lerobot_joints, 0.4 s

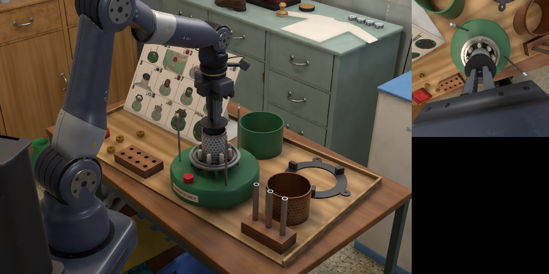R joints 27 27 84 0 68 8, 456 -200 222, 0 0 -100, -57 -82 0, 15. Torso joints 505. Base. Camera -803 -616 946, 81 28 -51, 32 -95 -2
{"j1.pos": 26.9, "j2.pos": 27.4, "j3.pos": 84.2, "j4.pos": 0.0, "j5.pos": 68.2, "j6.pos": 7.6, "grip.pos": 13, "t1.pos": 505.0, "forward.pos": 0.0, "left.pos": 0.0, "turn_left.pos": 0.0}

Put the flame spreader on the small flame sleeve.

{"j1.pos": 26.9, "j2.pos": 29.1, "j3.pos": 85.7, "j4.pos": 0.0, "j5.pos": 65.0, "j6.pos": 7.6, "grip.pos": 0, "t1.pos": 505.0, "forward.pos": 0.0, "left.pos": 0.0, "turn_left.pos": 0.0}
